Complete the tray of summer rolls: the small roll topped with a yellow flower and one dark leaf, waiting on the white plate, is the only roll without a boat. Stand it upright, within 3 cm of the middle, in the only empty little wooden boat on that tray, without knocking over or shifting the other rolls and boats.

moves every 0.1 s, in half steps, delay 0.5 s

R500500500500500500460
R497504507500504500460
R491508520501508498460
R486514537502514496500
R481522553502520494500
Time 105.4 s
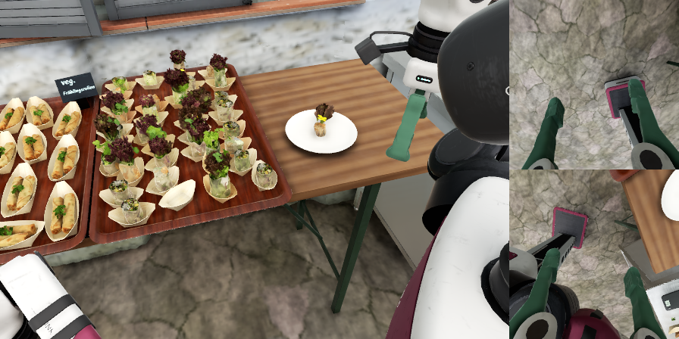C544 R554586352500600500551500586100e602549383 L412662298500600500551500586100e464620269

R475530568502526494460
R472534579502532496465
R474538585503534497500
R478540586503534497500e502520505
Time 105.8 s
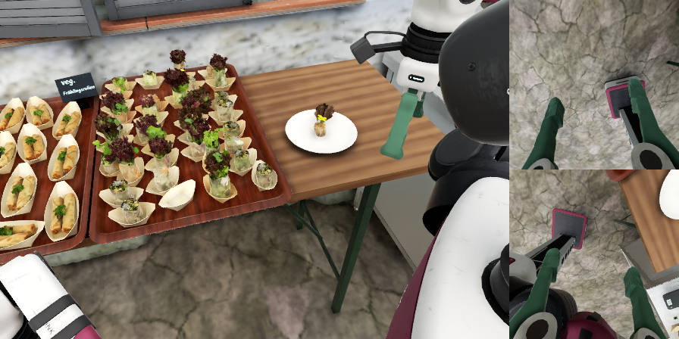C544 R553587355501600500555499584099e601550384 L412662298500600500551500586100e464620269

R484542587503532499500e510502498
R486542588504534500500e497540512
R488544588504536502500e487560520
R489546591504534502500
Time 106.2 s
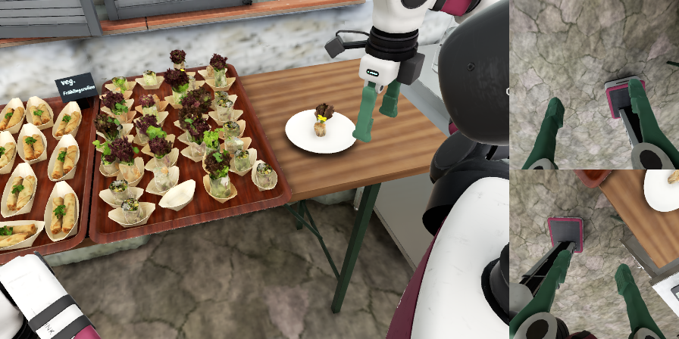C544 R547594370505600499571497570067e598558389 L411662298500600500551500586100e464620269

R492548593504534502500
R496546590505534504500
R499546587505534504500
R500546585503536503500
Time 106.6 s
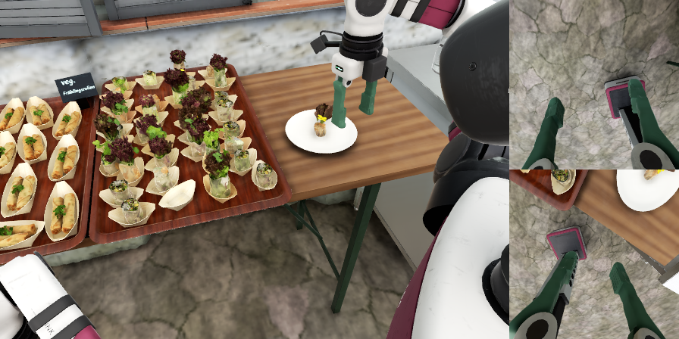C544 R544603389506600498587496549054e597565392 L412662297500600500551500586100e464620269

R500546585504536502500
R499548587504534502500
R500548585506534502500
R503546584506536502500
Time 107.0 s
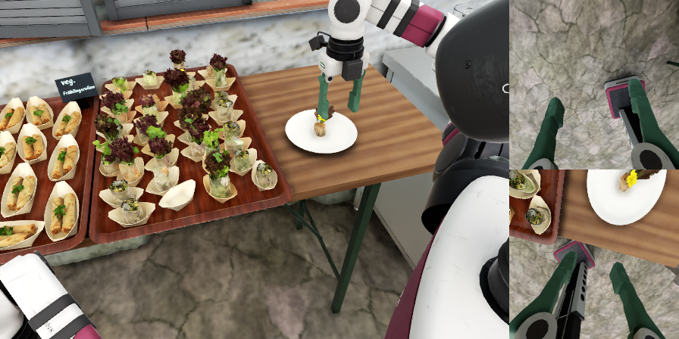C544 R543614410504600498597497525054e595576394 L411662298500600500551500586100e464620269

R504542576504532502500
R503536563504528502500
R501528548504522500500
R501520538504516500500
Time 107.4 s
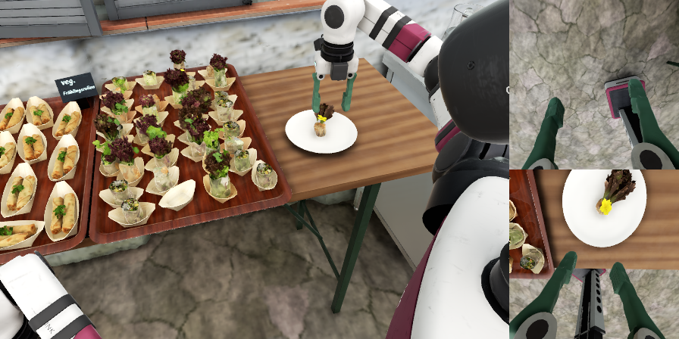C544 R543625428501600497600499498054e589586396 L411662298500600500551500586100e464620269

R500510524504510500500
hold
hold
hold
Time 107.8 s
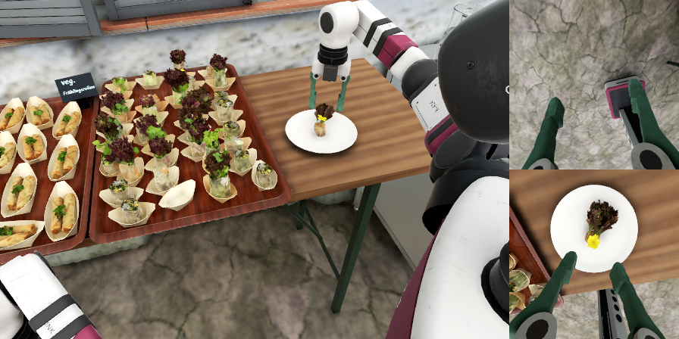C544 R544634443500600498597500475054e580591398 L411662298500600500551500586100e464620269

R500500500
R499518502502502501500
R497546503
R496566505
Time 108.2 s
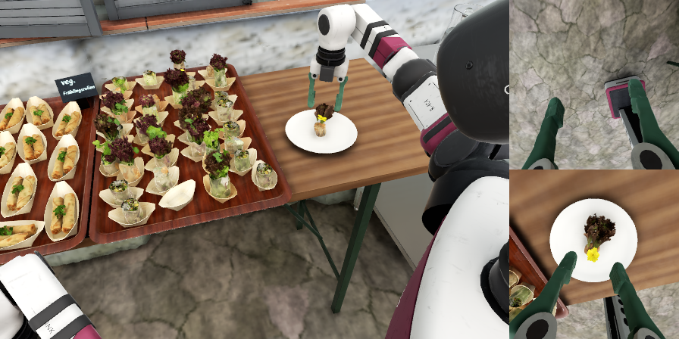C544 R544636447500600499595500469054e575591398 L411662298500600500551500586100e464620269

R498570504
R500558500
R500540500
R500526500
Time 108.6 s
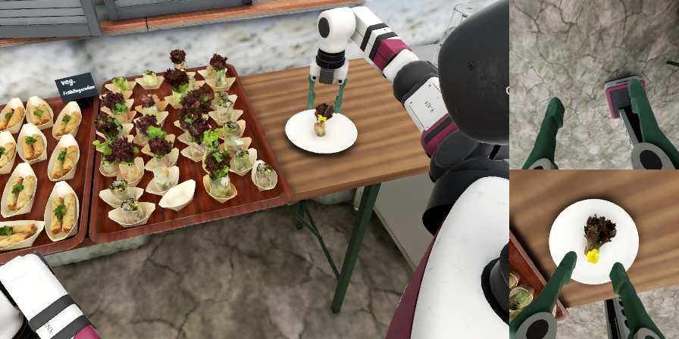C544 R544638448500600500595500469054e576592398 L411662298500600500551500586100e464620269

R500516500
R501508498
hold
R500500500
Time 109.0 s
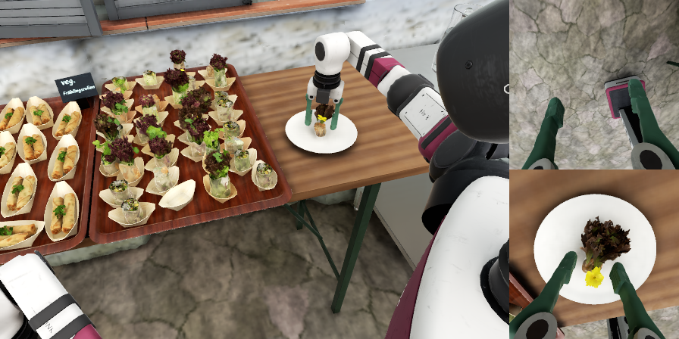C544 R543653448500600500595500468054e574598397 L411662298500600500551500586100e464620269

hold
R500500500500502500472
hold
R500500500500500500500
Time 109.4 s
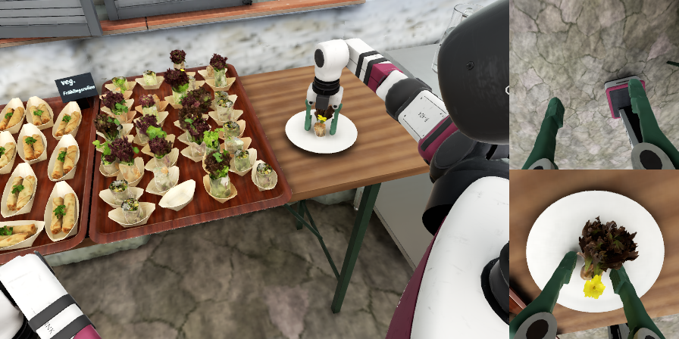C544 R543656448500600500595500468054e573600396 L411662298500600500551500586100e464620269

hold
hold
hold
hold
hold
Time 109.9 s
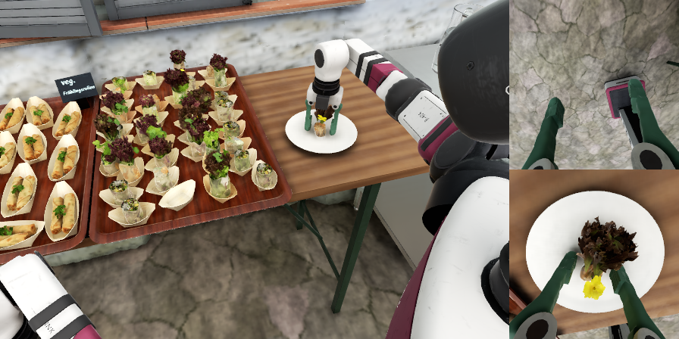C544 R543656448500600500595500468052e573600396 L411662298500600500551500586100e464620269

R500498500500500500491
hold
hold
R501500498500500500504
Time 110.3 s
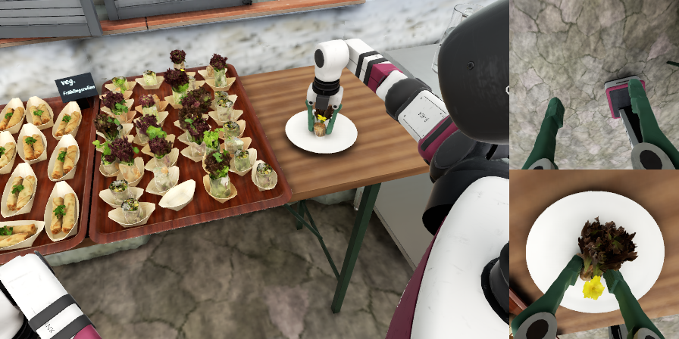C544 R543656448500600500595500468031e573600396 L411662298500600500551500586100e464620269

hold
R500500500500500500504
hold
hold
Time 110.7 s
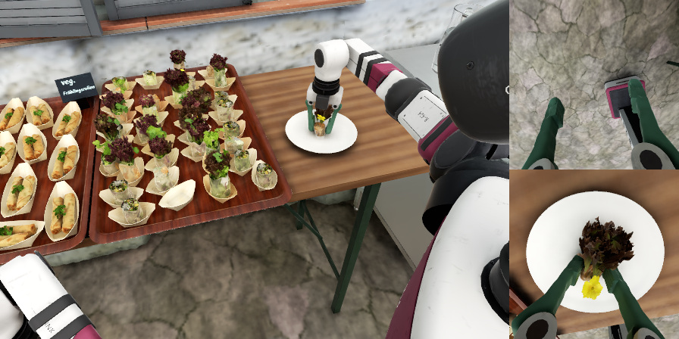C544 R543656448500600500595500468029e573600397 L411662298500600500551500586100e464620269

hold
hold
R501488498500506500500
R500476500498514499500
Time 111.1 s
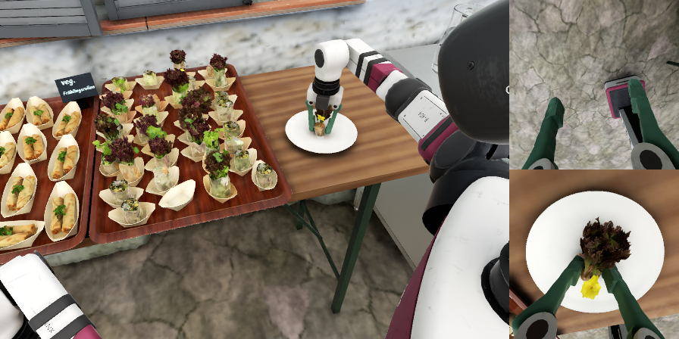C544 R543656448500600500595500468027e573600397 L412662298500600500551500586100e464620269

R494462498496522500500
R483448495495532502500
R460438487495544502500
R437434479493550501500
R422440475492550503500
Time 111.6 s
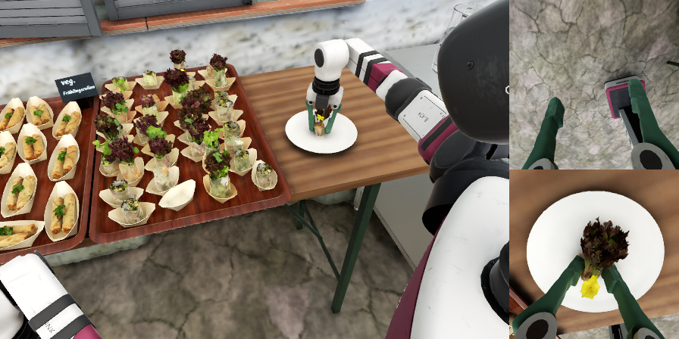C544 R543655448500600500594500466026e574599397 L411662298500600500551500586100e464620269

R412448471493546506500
R409456469496542505500 L500500500
R410460467496540505500
R409462463496538505500
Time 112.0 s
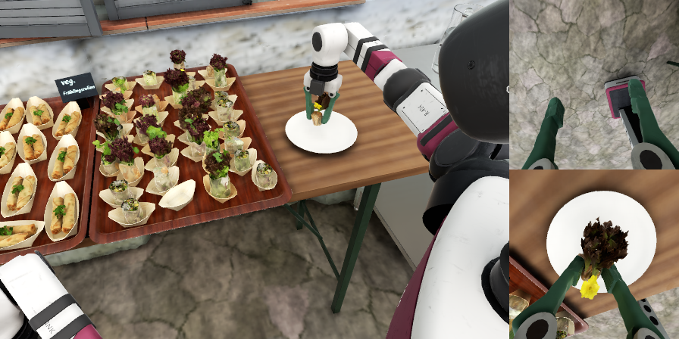C544 R539645447498600497583500444026e571595398 L412662298500600500551500586100e464620269

R408466460496536505500
R409468458496534505500
R410468456498534504500
R411470453498536504500
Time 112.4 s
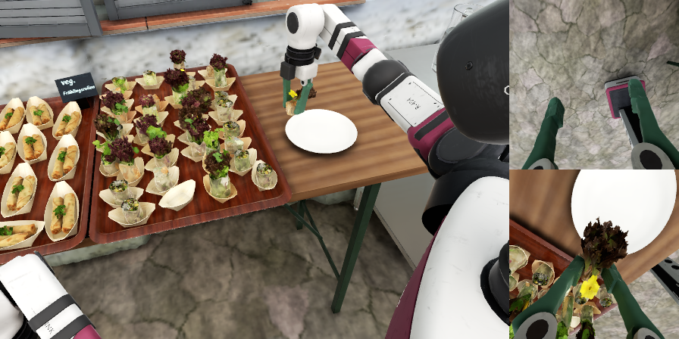C544 R520633441494600494558498419026e559591398 L411662298500600500551500586100e464620269

R413470449497536503500
R417474446497536503500
R419480441497538501500
R421488435496540498500
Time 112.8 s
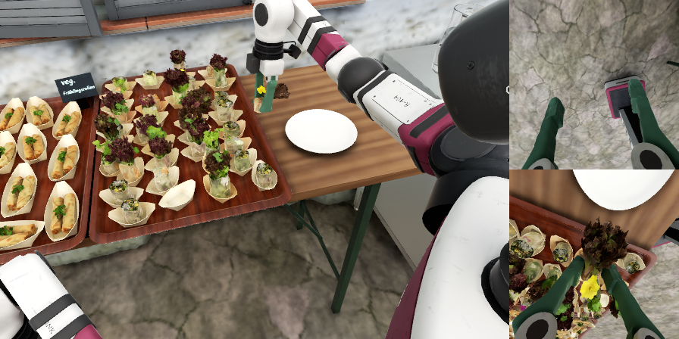C544 R500625432489599493533497406026e547588396 L412662298500600500551500586100e464620269

R426496429496540498500
R434514426495542496500
R442530422494544493500
R456546422493546491500
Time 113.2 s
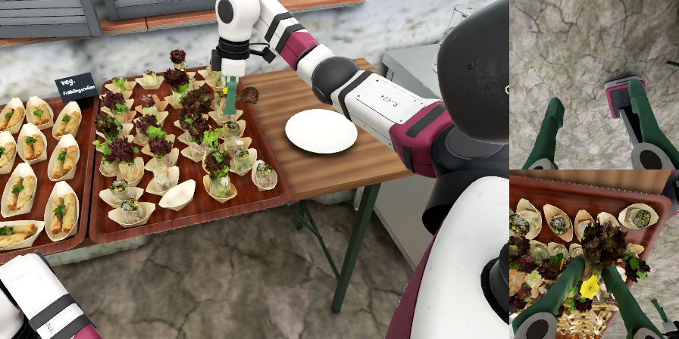C544 R480619421486599495506496400025e534585391 L412662298500600500551500586100e464620269

R469556426493544491500
R480556435495536491500
R491550446495528491500
R498540460496522494500
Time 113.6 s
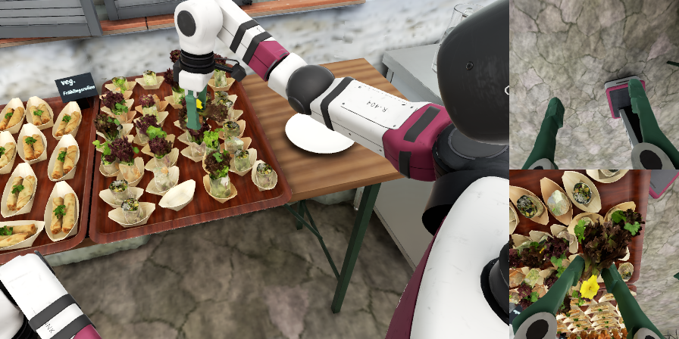C544 R466618407486599496479494402025e522586383 L411662298500600500551500586100e464620269

R499528471497516497500
R500514485499508497500
hold
hold
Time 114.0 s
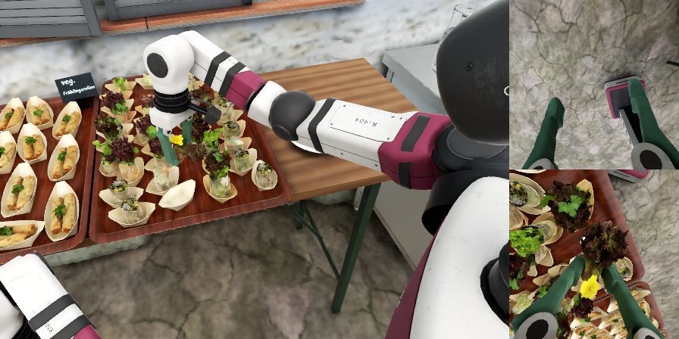C544 R456630389493600496445493417025e515594375 L411662298500600500551500586100e464620269

hold
hold
R491500507
R483504514503502499500
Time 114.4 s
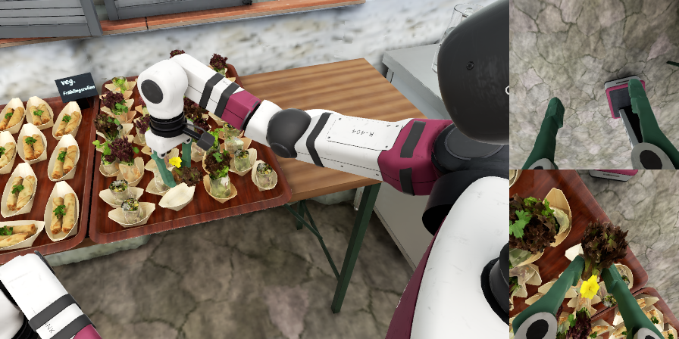C544 R456637382496600494435493424025e514599371 L412662298500600500551500586100e464620269

R485532515
R491562511502502501500
R495568507
R497558503
R500546500
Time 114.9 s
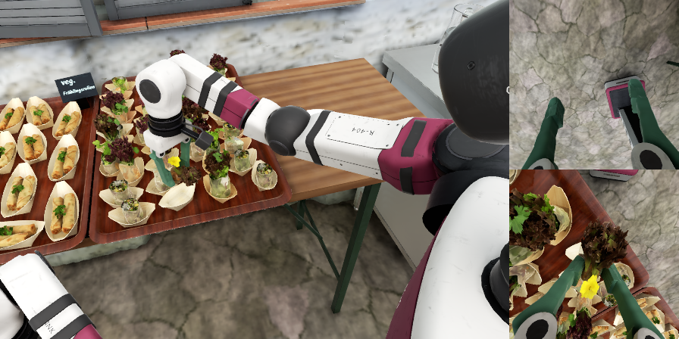C544 R454637383497600494435494424025e513597371 L412662298500600500551500586100e464620269

R501534498
R500522500
R500514500
R500506500
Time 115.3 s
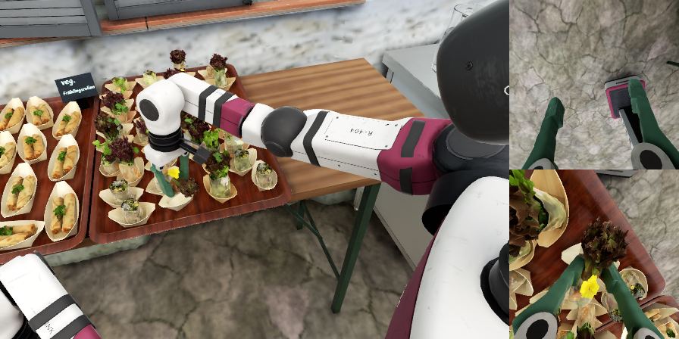C544 R452649385497600495434495425025e512597370 L411662298500600500551500586100e464620269

hold
hold
hold
hold
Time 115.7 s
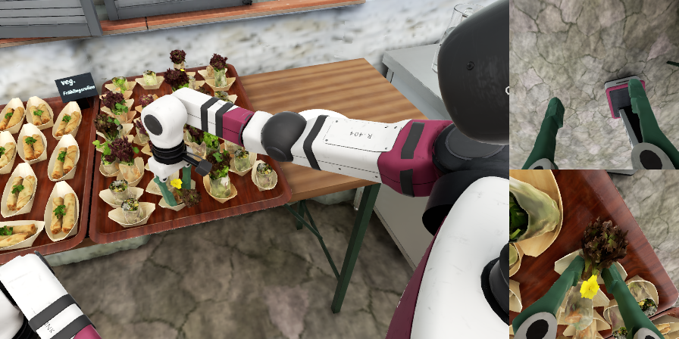C544 R452656385497600496434494425025e511598369 L412662298500600500551500586100e464620269

R500500500500500500511
hold
hold
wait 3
R500492500
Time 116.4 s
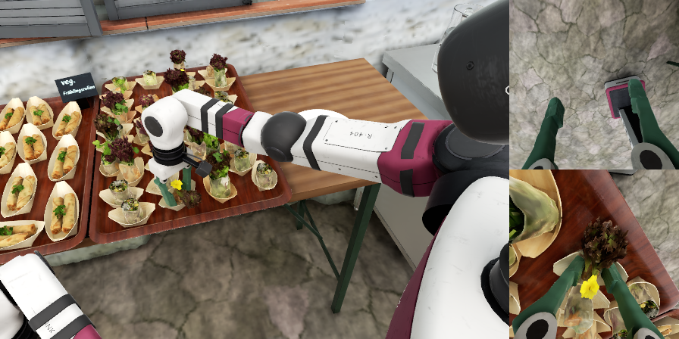C544 R452657386497600496434494425025e511598369 L412662298500600500551500586100e464620269

R500480500
R502462501500500500506
R503444499
R503428497500500500524
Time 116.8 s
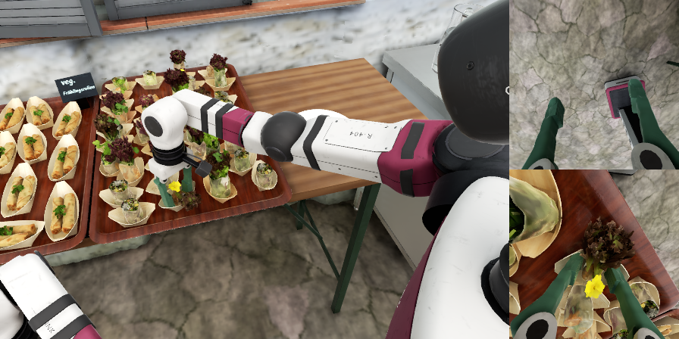C544 R452657385497600496434494425036e511598369 L412662298500600500551500586100e464620269

R507416494
R511416490495500496533
R516428483489500486500
R519444482485500480500
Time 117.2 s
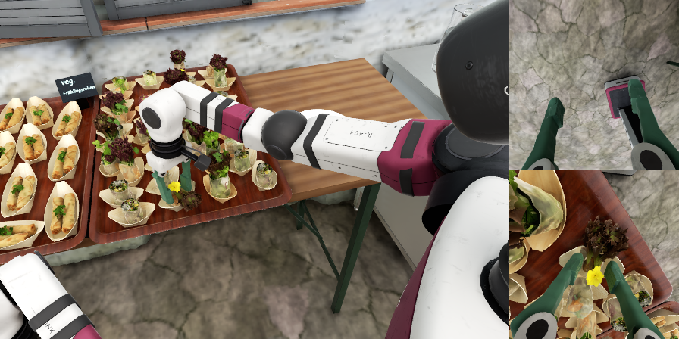C544 R452650386496600496434494425036e512598369 L411662298500600500551500586100e464620269

R518462484487498479500
R514478489494498484500
hold
hold
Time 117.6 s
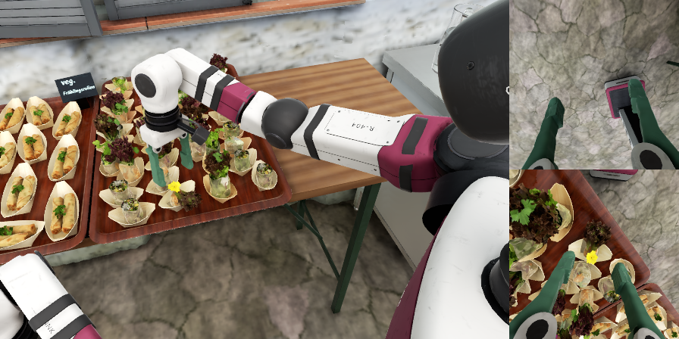C544 R454635384497600495434494425060e512593371 L412662298500600500551500586100e464620269

R500500500
hold
hold
hold
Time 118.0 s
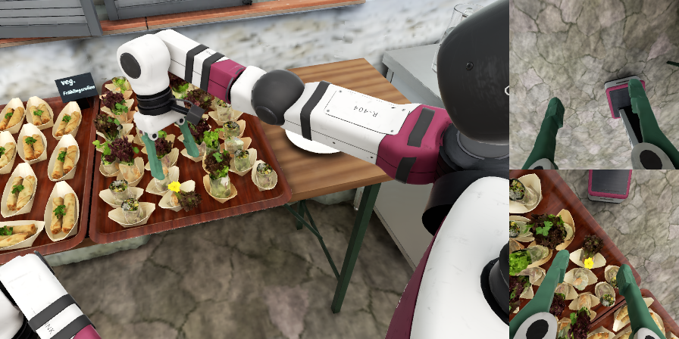C544 R457625381511598486434497425076e508579369 L411662298500600500551500586100e464620269

hold
hold
hold
hold
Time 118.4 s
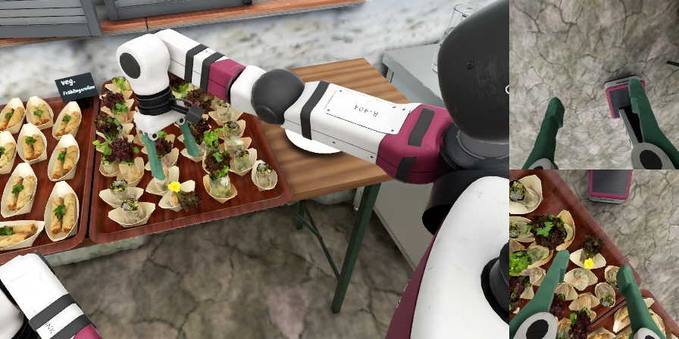C544 R457625381511598486434497425076e508579369 L412662298500600500551500586100e464620269

hold
hold
hold
hold
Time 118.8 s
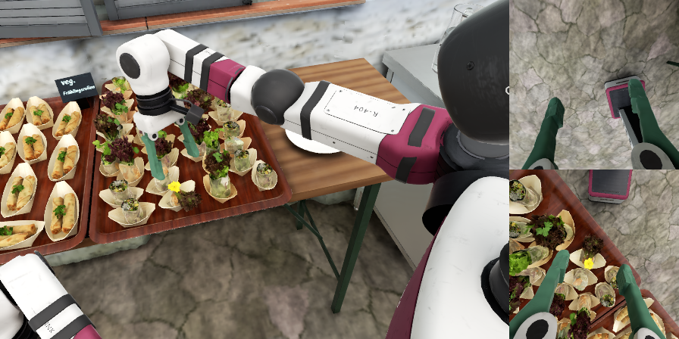C544 R457625381511598486434497425076e508579369 L412662298500600500551500586100e464620269

hold
hold
hold
hold
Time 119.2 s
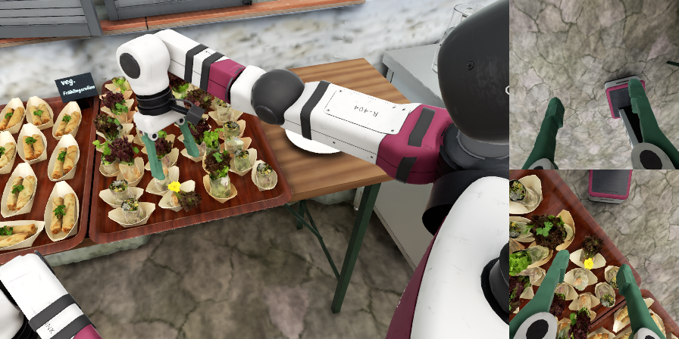C544 R457625381511598486434497425076e508579369 L412662298500600500551500586100e464620269

done
